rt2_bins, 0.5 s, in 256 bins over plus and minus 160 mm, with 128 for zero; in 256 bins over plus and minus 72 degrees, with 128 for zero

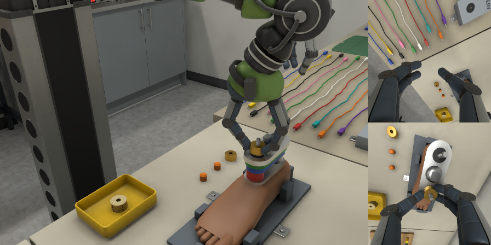R 612 -33 145, 8 2 -100, 94 32 9, 17, tips 0 -18 144, 12 16 146, -12 17 146. L 536 272 191, 0 0 -100, 84 -54 0, 33, tips 0 25 145, 12 -24 147, -12 -25 147. Base. Camera 865 -500 464, -60 65 -47, 75 66 -4

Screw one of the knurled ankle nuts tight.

0 128 129 127 128 128 64 250 128 128 128 128 128 128 128 128 128 128 128 128 128 128 128 188 128 128 128 128 128 128 128 128 128 128 128 128
